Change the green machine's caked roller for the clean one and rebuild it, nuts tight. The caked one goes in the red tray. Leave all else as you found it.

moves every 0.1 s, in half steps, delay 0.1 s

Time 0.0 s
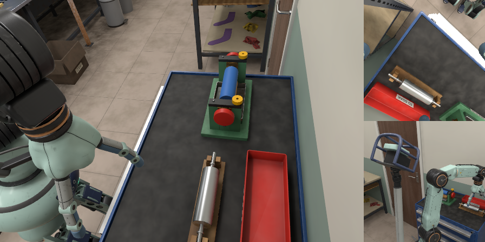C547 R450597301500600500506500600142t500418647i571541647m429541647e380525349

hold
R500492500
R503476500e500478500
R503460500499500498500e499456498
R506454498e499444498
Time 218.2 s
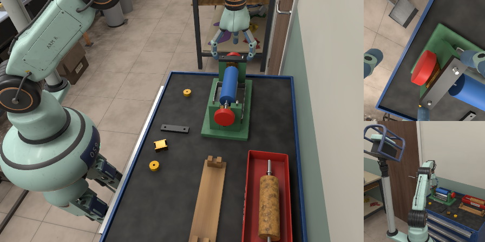C547 R529621428500600500476500403109t500433647i552528646m448529646e446550405

R500482500t500502500i503503500m497502500
Rt500503500m498502500
hold
R500500500t500502499
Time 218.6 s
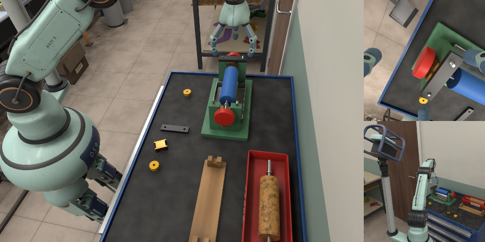C547 R529618428500600500476500403113t500434647i555531647m445531646e446550405

R499498498500498500500t500508499i494497500m506497500
R496490498500494500500t500513500i489494500m511494500
R492482499500482500500i489494500m511494500
R477488494500454500500t500508500i489494500m511494500
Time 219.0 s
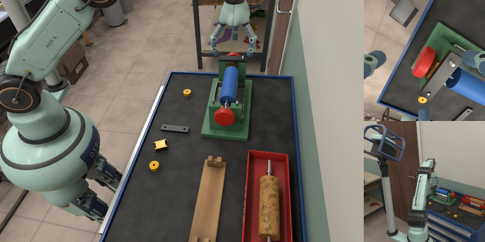C547 R529617428500600500480500402096t500444647i549528647m451528646e445549405

R461498490500426500500i489494500m511494500
R452504487500408500500t500504500i489494500m511494500
R448510485500398500500t500505500i489494500m510494500
R448510485500396500500t500511500i490494500m510494500
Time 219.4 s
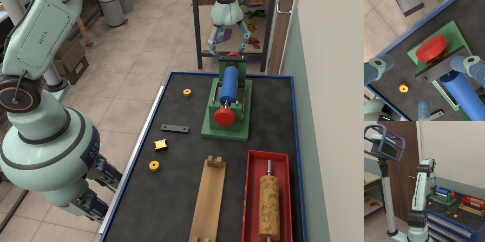C547 R521616426500600500529500404076t500449646i538522647m462522646e439541403

R448510485500396500500t500512500i489494500m510494500
R448510485498396501500t500512500i496498500m505497500
R449510487498396501500t500512500i495498500m504498500
R448512488500394500500t500501500
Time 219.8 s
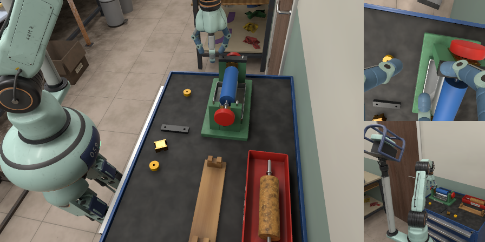C547 R508619423500600500592500462050t500463647i527515647m473516646e428530400

R446514486500396500500t500504499i491495498m508495498
R448518485498396501500t500501500i499499500m501499500
R448528485498396501500t500507499i495497498m505497499
R449548487500396503500t500503501i503501501m498501501
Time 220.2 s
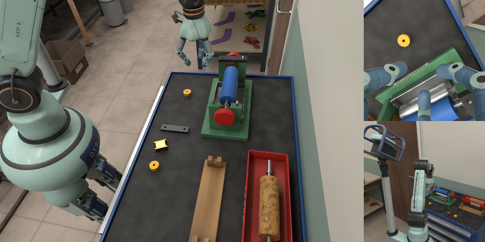C547 R497623420501600500592500539040t500468646i522513646m477513646e420525397

R455564488500406503500t500501500i499499500m502499500
R467578491500434500500t500505499i494496498m507496498
R482580495500464500500t500501500i502501501m498501501
R493564497500484500500m497502501
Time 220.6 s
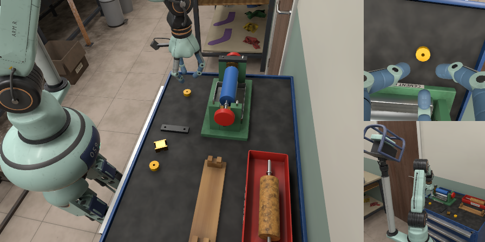C547 R488638417500600500555500584032t500473646i519511645m480511645e422526398

R499540498
R499520498
R500504500500500500500i501501500
hold
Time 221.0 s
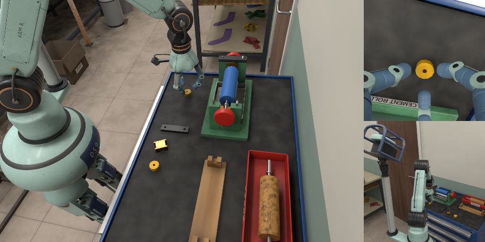C547 R487646417500600500551500586039t500472646i524514647m476514647e424528398

hold
R498510501
R496522501
R497526500
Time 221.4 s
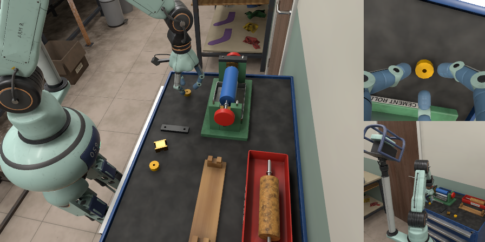C547 R487647417500600500551500586040t500472646i524514647m476514647e425528399

R500524500
R500514500
hold
hold
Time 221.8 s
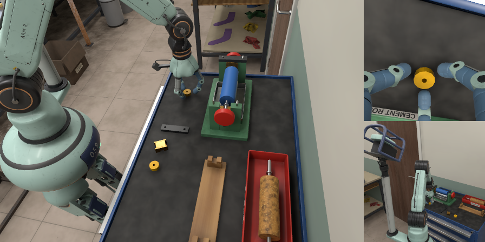C547 R487651417500600500551500586040t500472646i524514647m476514647e427529399

hold
Rt500505500i495497500m504498500
hold
Rt500505500m504498500
Rt500505500i495497500m504497500
